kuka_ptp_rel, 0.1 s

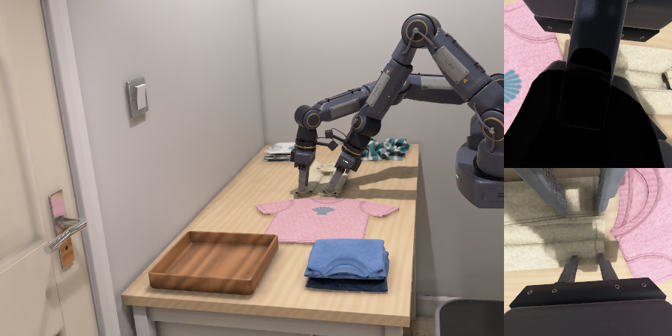R joints -22 89 23 24 -47 75 -142, 650 99 24, 12 0 -99, 0 100 0, 40. L joints -38 56 -33 105 -30 1 48, 556 99 27, 50 0 -87, 0 -100 0, 39. Torso joints 482. Base. Camera 265 1873 634, 29 -92 -28, -96 -27 -8

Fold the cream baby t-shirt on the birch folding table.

R: PTP_REL {A1 -0.01, A2 0.24, A3 -0.02, A4 -0.25, A5 0.01, A6 -0.04, A7 -0.08}
L: PTP_REL {A1 0.01, A2 0.26, A3 -0.08, A4 -0.02, A5 0.07, A6 -0.23, A7 0.05}
